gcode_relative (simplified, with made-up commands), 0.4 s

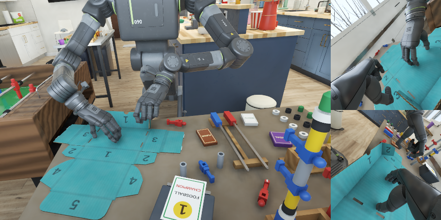R 480 -114 17, 1 0 -100, 3 100 0, 76, tips 15 3 125, 20 92 126, 3 96 125, -12 95 122, -28 96 107. L 487 51 82, 22 -10 -97, -88 41 -24, 27, tips 16 -18 106, 16 -76 107, 6 -43 74, -10 -40 66, -21 -39 60. Base. Camera 1056 201 450, -87 -12 -48, -11 99 -5

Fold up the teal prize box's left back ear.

T1 G91 G1 X0.0 Y0.0 Z0.0 A0.0 B0.0 C0.0 S78.2
T2 G91 G1 X6.0 Y3.9 Z-4.3 A0.3 B0.4 C-4.0 S26.9
